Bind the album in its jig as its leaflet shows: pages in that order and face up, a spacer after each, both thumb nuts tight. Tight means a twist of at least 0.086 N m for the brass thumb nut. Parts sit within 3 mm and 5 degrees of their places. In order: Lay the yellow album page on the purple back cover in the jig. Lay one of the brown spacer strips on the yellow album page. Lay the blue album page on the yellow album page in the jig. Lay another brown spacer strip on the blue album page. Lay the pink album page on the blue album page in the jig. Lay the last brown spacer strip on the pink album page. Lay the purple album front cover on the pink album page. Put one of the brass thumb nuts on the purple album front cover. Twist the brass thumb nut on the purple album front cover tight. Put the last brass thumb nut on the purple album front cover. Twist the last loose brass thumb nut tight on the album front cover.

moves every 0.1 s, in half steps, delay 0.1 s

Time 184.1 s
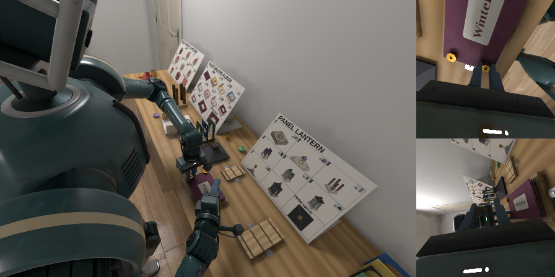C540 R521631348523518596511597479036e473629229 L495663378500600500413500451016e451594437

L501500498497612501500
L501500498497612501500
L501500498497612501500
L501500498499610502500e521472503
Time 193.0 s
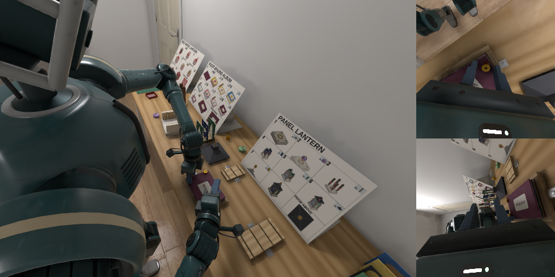C540 R521631348523518596511597479036e473629229 L495663378500600500516500599032e461580438

L500500500503390499500
L500500500500390500500
L500500500500390500500
L500500500503390499500
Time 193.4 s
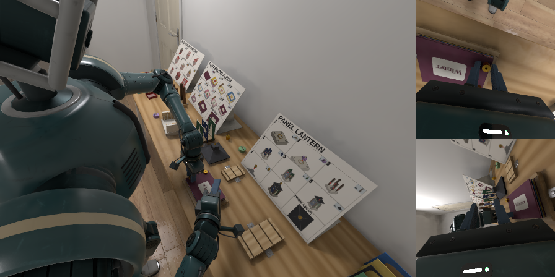C540 R521631348523518596511597479036e473629229 L495663378500600500438500579025e457585439

L500500500503388499500
L498500499501390498500e487516499
L500502500501390498500
L500502500500388500500
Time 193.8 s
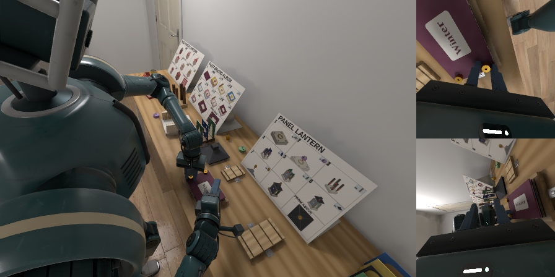C540 R521631348523518596511597479036e473629229 L495663378500600500400500507025e454590438

L500500500500388500500
L500500500503390499500
L500500500503390499500
L500500500503390499500
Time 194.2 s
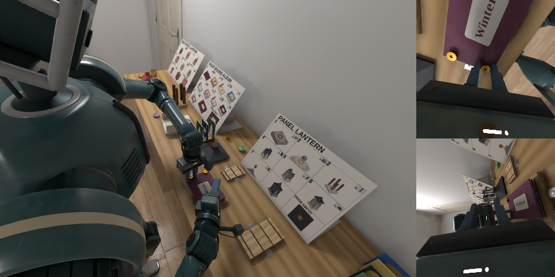C540 R521631348523518596511597479036e473629229 L495663378500600500428500430025e450595437

L500500500503390499500
L499500497501390498500
L498500499500388500500e485518493
L500500500502390501500
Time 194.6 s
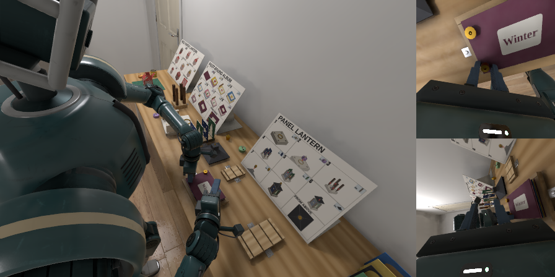C540 R521631348523518596511597479036e473629229 L495663378500600500503500400025e447600435

L502500501503390499500
L500502500503390499500
L498500499503390499500
L498500499503390499500
